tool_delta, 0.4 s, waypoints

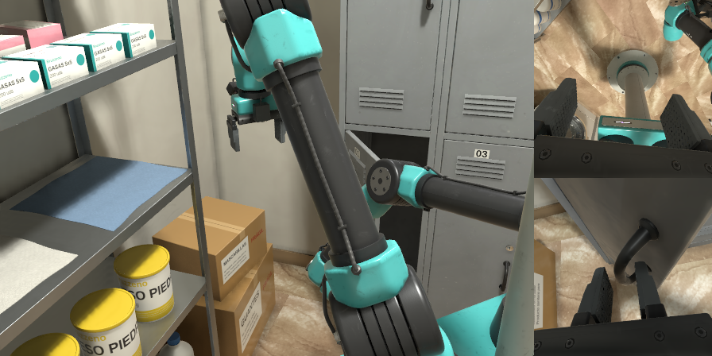R 225 1033 1306, 35 55 75, 90 0 -43, 28. L -42 429 1069, 0 100 0, 94 0 35, 94. Camera 1515, -2 44 90, 100 5 0

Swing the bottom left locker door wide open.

R512542463527495481500 L500500500
